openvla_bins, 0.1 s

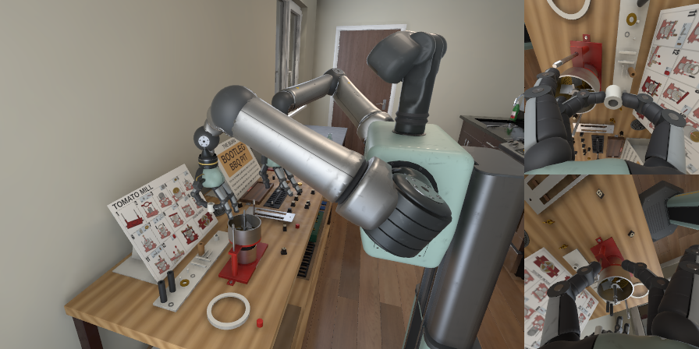R 39 45 1063, -1 94 35, 73 24 -64, 30, tips 0 -25 145, 23 101 131, 0 22 146, -23 101 131. L -165 110 939, 0 93 36, -94 -12 31, 18, tips 0 21 128, 23 -79 145, 0 -15 131, -23 -78 145. Base. Camera 676, 1 -93 -36

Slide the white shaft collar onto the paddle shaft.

132 125 132 127 133 131 61 128 128 128 128 128 128 128 128 128 128 128 128 146 127 133 128 128 128 6 128 128 128 128 128 128 128 128 128 128 128 128 128 128 128
